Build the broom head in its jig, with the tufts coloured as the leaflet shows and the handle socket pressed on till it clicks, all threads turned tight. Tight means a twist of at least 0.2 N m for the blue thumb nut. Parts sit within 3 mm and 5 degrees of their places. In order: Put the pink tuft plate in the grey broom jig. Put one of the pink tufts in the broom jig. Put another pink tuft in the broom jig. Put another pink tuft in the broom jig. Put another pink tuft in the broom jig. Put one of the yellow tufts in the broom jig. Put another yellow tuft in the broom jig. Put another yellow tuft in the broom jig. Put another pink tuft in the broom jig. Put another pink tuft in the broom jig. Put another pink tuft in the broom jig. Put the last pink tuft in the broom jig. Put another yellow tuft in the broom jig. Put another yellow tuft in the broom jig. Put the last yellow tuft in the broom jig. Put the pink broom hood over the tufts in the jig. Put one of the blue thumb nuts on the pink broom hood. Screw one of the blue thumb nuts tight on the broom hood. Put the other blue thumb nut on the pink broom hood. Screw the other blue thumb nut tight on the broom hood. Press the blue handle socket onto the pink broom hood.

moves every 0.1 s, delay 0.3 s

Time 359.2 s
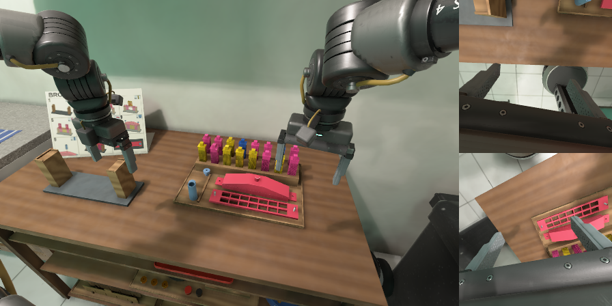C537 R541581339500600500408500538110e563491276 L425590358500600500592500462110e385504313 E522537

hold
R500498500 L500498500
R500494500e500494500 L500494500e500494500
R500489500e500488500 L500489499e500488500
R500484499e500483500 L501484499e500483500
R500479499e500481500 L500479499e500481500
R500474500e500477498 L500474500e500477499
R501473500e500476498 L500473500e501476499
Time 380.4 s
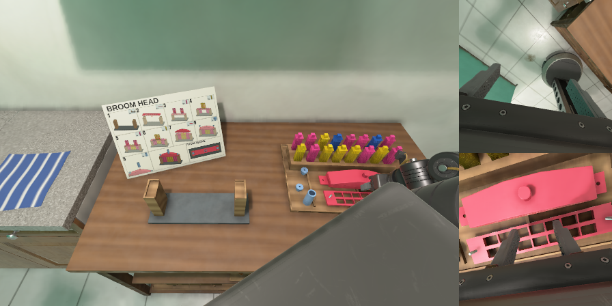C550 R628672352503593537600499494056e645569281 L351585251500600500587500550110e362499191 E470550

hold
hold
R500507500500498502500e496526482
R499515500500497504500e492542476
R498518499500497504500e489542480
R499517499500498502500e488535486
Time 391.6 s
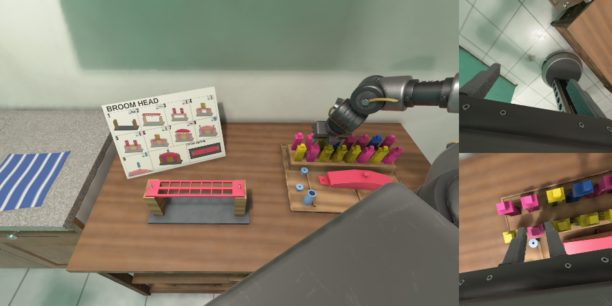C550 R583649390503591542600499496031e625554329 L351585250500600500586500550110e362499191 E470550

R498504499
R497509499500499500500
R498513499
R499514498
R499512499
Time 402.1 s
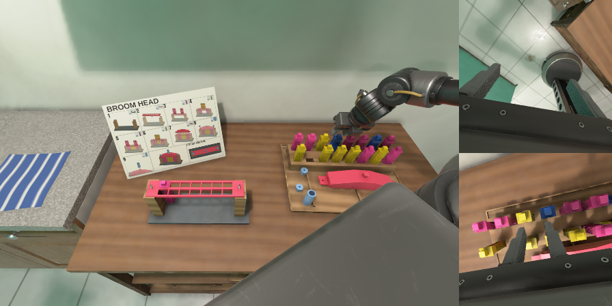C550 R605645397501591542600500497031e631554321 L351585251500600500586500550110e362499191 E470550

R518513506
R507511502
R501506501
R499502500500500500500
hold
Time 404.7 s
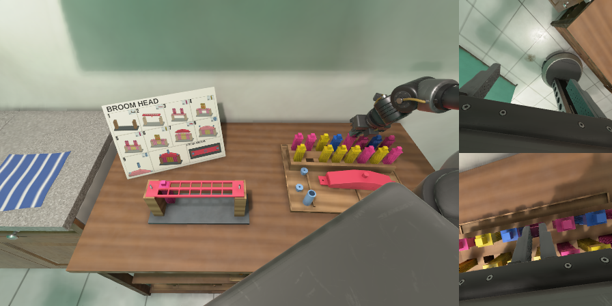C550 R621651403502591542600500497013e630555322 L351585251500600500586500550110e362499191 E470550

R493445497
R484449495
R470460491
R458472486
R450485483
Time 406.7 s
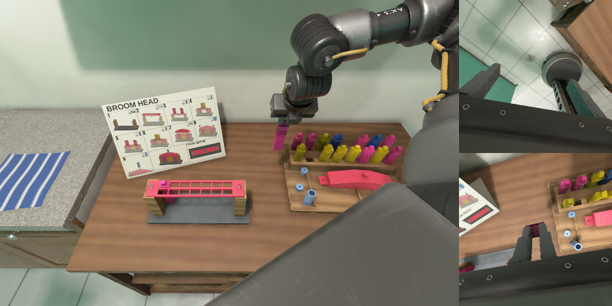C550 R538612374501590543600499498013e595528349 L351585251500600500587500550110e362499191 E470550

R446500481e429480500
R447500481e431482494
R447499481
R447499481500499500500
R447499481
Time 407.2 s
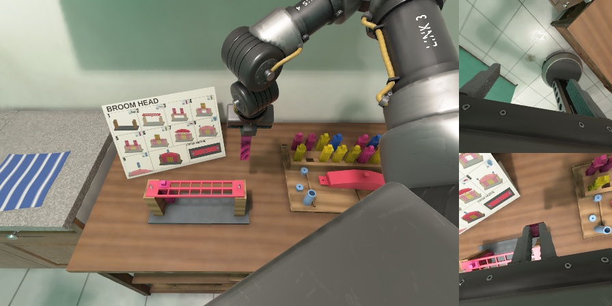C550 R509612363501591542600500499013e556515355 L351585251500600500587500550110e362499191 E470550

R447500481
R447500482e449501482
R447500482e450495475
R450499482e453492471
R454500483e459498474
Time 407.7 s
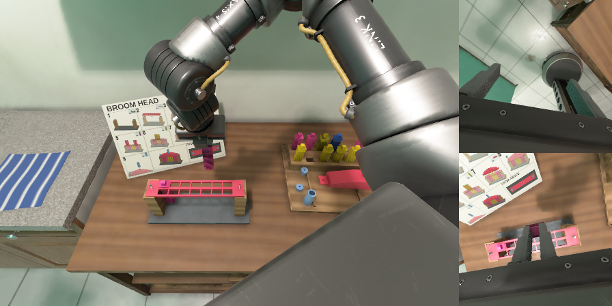C550 R480612353501591542600499499013e524513349 L351585251500600500586500550110e362499191 E470550

R464508487e468509483
R476516492e477515491
R489517497
R498513500
R501507501
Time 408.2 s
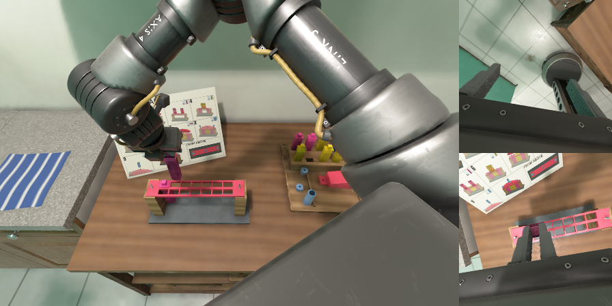C550 R457615345501591542600499499013e501513337 L351585251500600500586500550110e362499192 E470550

hold
hold
hold
R500502499
R501505499
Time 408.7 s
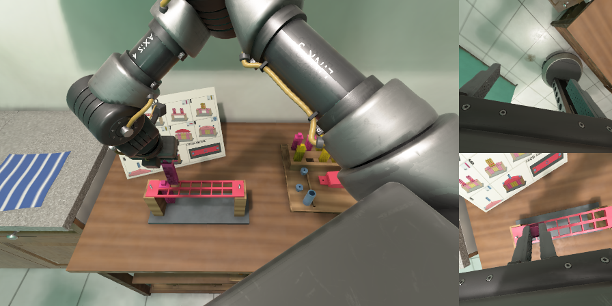C550 R455619344500591542600500499013e496518335 L351585251500600500587500550110e362499191 E470550

R501510499
R500514499
R500524499
R500535500
R500543500
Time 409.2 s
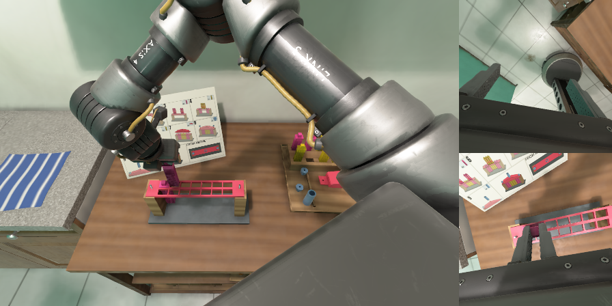C550 R455622344500591542600500499013e496520336 L351585251500600500586500550110e362499191 E470550

R500544500e495543507
R501538500e498537506
R501528500e497527502
R500518499
R501512498500499500511
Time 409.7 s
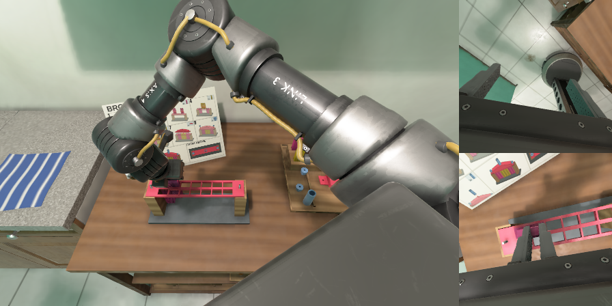C550 R455642344501591542600499499013e492536338 L351585251500600500586500550110e362499191 E470550

R501506498
R500502499500500500500
hold
hold
hold
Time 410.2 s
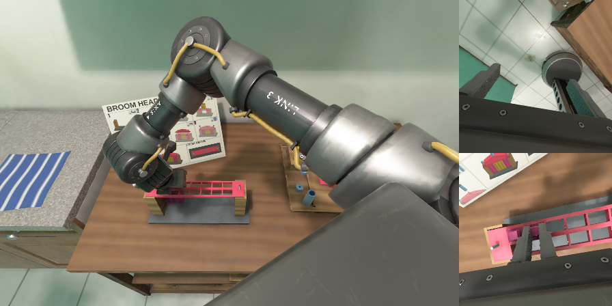C550 R455650344500591542600500500019e491545338 L351585251500600500587500550110e362499192 E470550

R501492501
R504484501500500500507
R514480504
R526481508
R539488513
R548497517e537490523
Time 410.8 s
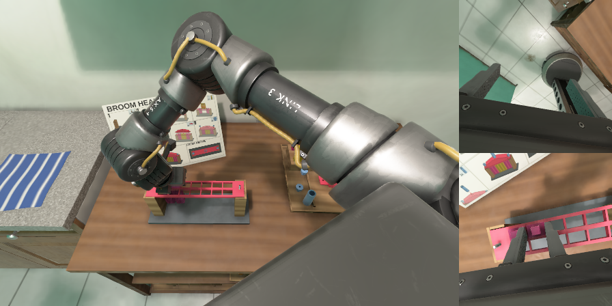C550 R456647344500591542600500500031e492543339 L351585251500600500586500550110e362499191 E470550

R553501518e539493522
R553501517500501500500
R552501516e549503523
R551501516e557508523
R553501517
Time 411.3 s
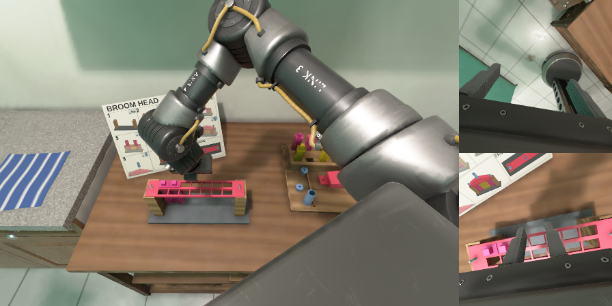C550 R476642351500591542600500500031e508536349 L351585251500600500586500550110e362499191 E470550

R552501517
R551501517e566510511
R551501516e570511506
R552502516e576514500
R552501517500501500500e579516493
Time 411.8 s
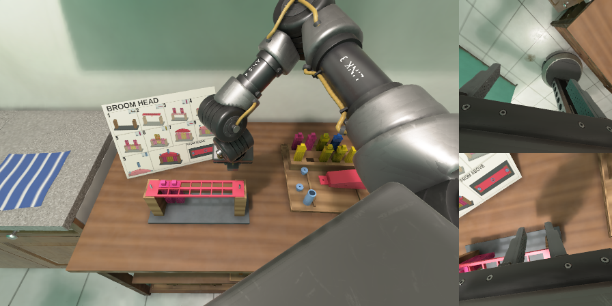C550 R504642360500591542600500499031e538537359 L351585251500600500587500550110e362499191 E470550

R552501517e577514486
R552502517e576516479
R552501516
R552500516
R551500517
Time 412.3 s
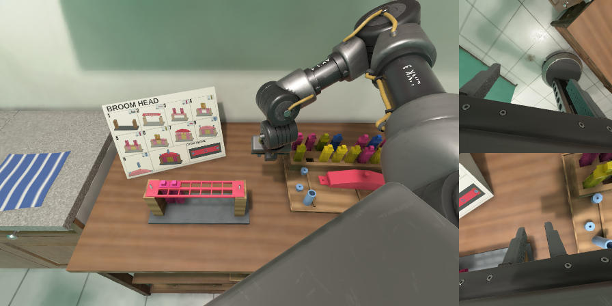C550 R535643370501591542600500498031e587547355 L351585251500600500587500550110e362499191 E470550

R552501517
R552501517
R551500517
R552501517
R551501516500501500500
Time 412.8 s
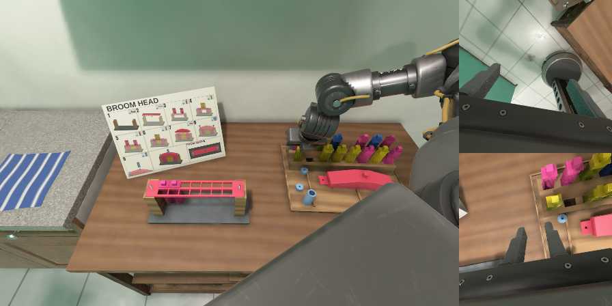C550 R560643378501591542600500498031e613551340 L351585251500600500586500550110e362499191 E470550

R552501516
R551501516
R552500517
R551500517
R552501517
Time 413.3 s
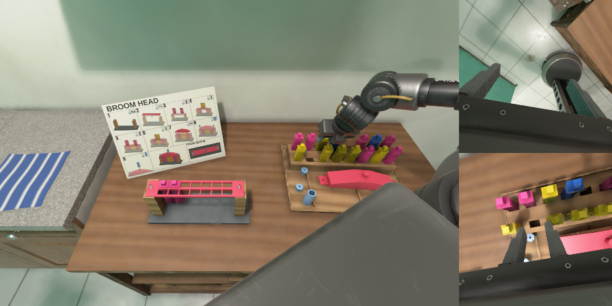C550 R588644387501591542600500497031e630554322 L351585251500600500586500550110e362499191 E470550

R551501517
R550501516
R547501515
R538506512501501499500
R528511510
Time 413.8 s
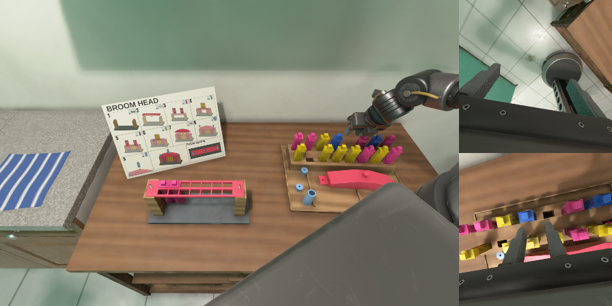C550 R616645396501591542600500497031e635555315 L351585251500600500587500550110e362499191 E470550

R516513505
R506511502
R501506500
R500502499
hold
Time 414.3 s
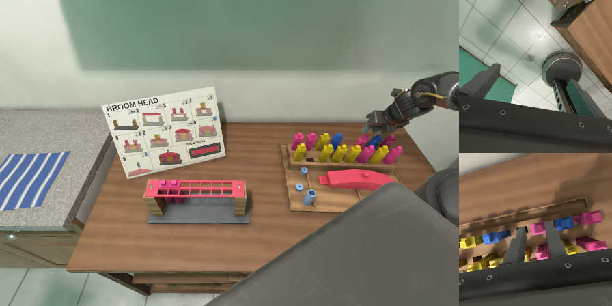C550 R634649402502591542600500497031e633555319 L351585251500600500586500550110e362499191 E470550

hold
R500506500
R500512500
R500513501
R500512500
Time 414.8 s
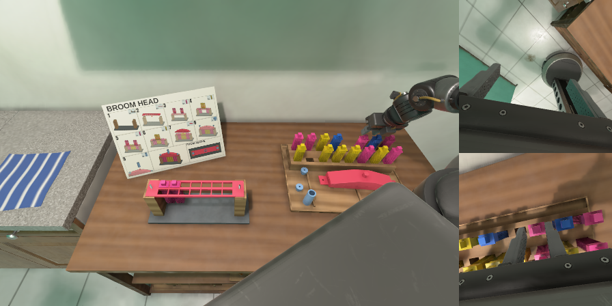C550 R634650402502591542600499497031e632555319 L351585251500600500586500550110e362499192 E470550

R499507500500499501500
R500502499
R500499499500500500500
R500499500500500500469
hold
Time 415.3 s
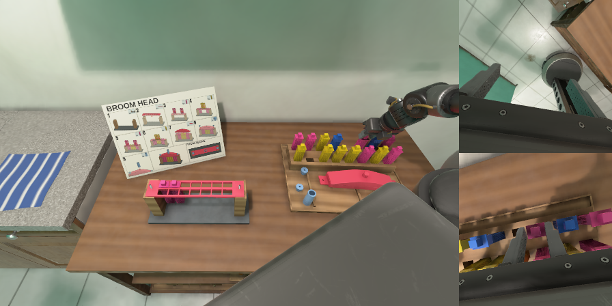C550 R634656402501591542600500497031e630556322 L351585251500600500587500550110e362499191 E470550

hold
hold
hold
hold
R500499500
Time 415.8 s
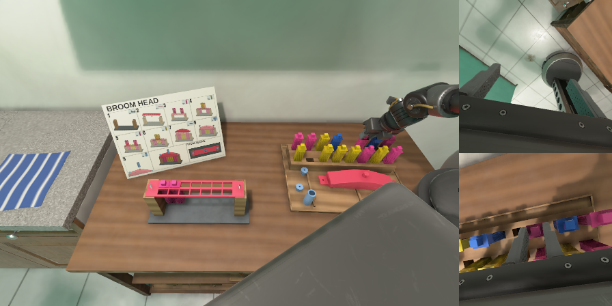C550 R634656402501591542600500497017e630556322 L351585251500600500586500550110e362499191 E470550

R500493500
R500483500
R500468499
R500456499
R500448499
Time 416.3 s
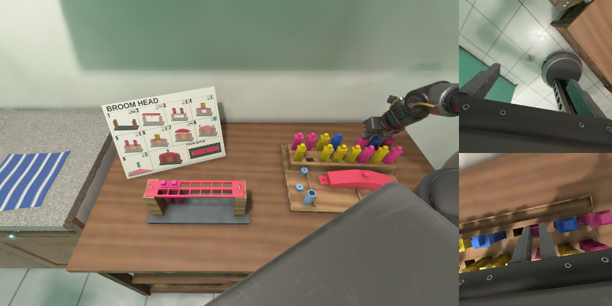C550 R634654402501591542600500497013e631556321 L351585251500600500586500550110e362499191 E470550

R499446500
R493446499
R485449498
R472459495
R460469492
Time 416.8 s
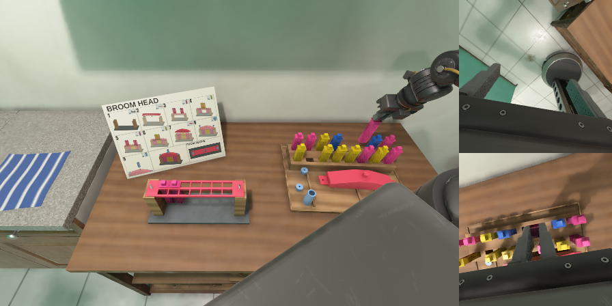C550 R634629402501590543600500497013e636553314 L351585251500600500586500550110e362499192 E470550

R451482490
R447493490
R445499489
R446500489
R445501489
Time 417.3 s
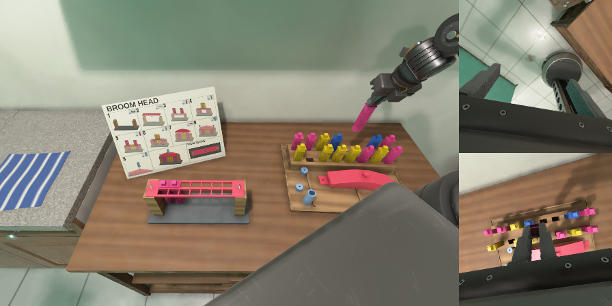C550 R615612398501590543600500497013e636552313 L351585251500600500586500550110e362499192 E470550

R445501488500499500500
R446500486
R447500485e479493527 Le500500501
R446500484e475489529
R448499484e471483530
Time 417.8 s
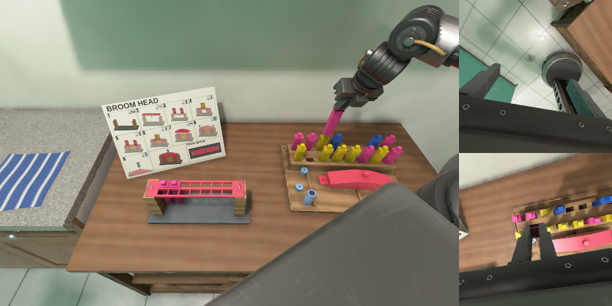C550 R586612392501590543600500498013e631550322 L351585251500600500586500550110e362499191 E470550

R448500481499499500500e467480531
R449499480e461475531
R449500478e456468530
R450500477e449464528
R450500476e441460525
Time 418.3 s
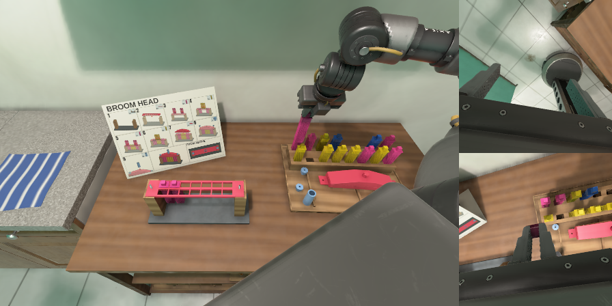C550 R558612383501590543600500499013e616544337 L351585251500600500587500550110e362499191 E470550

R451500475e436463521
R452499474e432467516
R453500472499499500500e428469509
R453500471e428476505
R454499471e431485501
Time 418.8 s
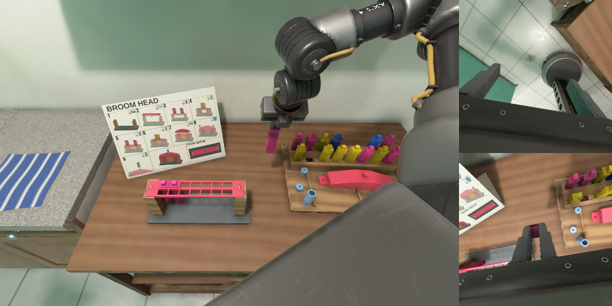C550 R531612370501590543600500499013e586524352 L351585251500600500586500550110e362499191 E470550

R454500471e431488496
R454500471e430482486
R455500472e434484481
R460501475e446492483
R470508481
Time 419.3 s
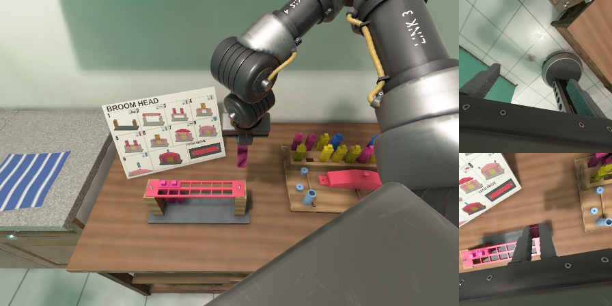C550 R506612355500591542600500500013e548513354 L351585251500600500586500550110e362499191 E470550

R480516488500499501500
R491517494
R498513499
R501507500
hold
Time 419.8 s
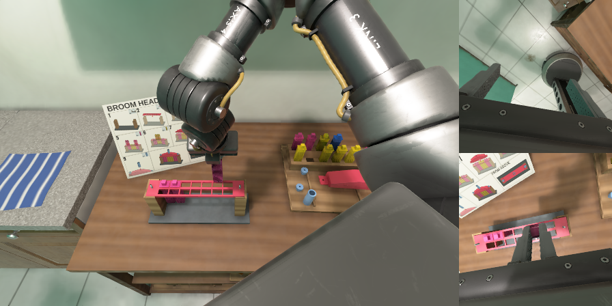C550 R489617344500591542600500500013e521511347 L351585251500600500586500550110e362499192 E470550

hold
hold
R500502501
R500505501
R501509500
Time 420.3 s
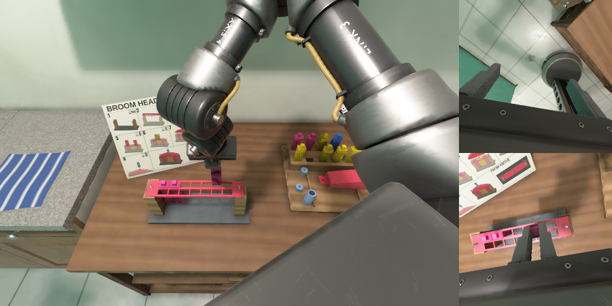C550 R489619344500591542600500500013e518514347 L351585251500600500587500550110e362499192 E470550

R501514500
R500524500
R500535499
R500542500e485537504
R500544500
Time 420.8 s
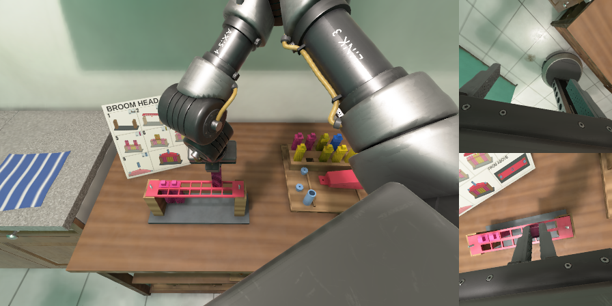C550 R489624344500591542600500500013e517518348 L351585251500600500587500550110e362499192 E470550

R500537500
R500528499
R500518499
R501512499500500500511
R501506499
